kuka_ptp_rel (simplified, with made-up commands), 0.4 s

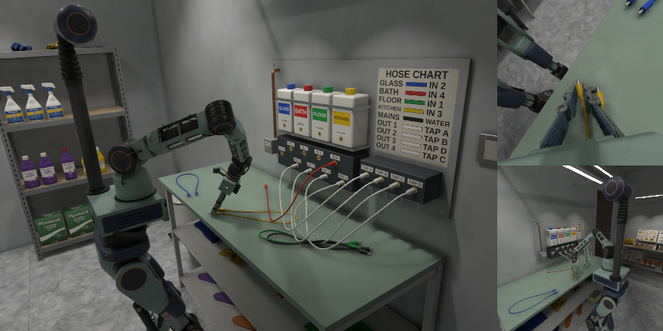R joints 43 67 52 111 -36 51 -108, 376 85 26, -36 35 -86, 70 72 0, 16. Torso joints 399. Base. Camera -203 -1215 700, 48 82 -32, 85 -53 -6

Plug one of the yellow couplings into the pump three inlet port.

PTP_REL {A1 -0.59, A2 0.62, A3 -0.67, A4 -0.39, A5 -0.51, A6 -0.63, A7 0.09}
GRIP(7.6)
